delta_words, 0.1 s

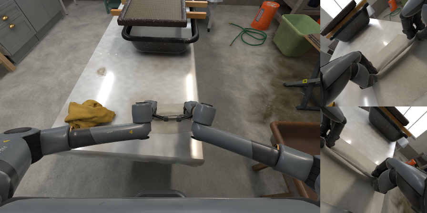R 139 645 389, -1 100 0, -4 0 100, 0, tips 16 46 120, 25 58 124, 6 61 123, -13 57 121. L -37 644 392, 1 100 0, -10 0 -99, 0, tips 14 -38 122, 24 -50 125, 6 -52 124, -13 -48 121. Base. Head 0 55. Camera 1394, 0 82 57, 100 0 0

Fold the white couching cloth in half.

R right 2 up 13 tipaway 0t504520490i499483493m500494498r500499500 L left 2 up 13 tipaway 0t507473488i498519491m500508496r500500500 B500500500 E501500
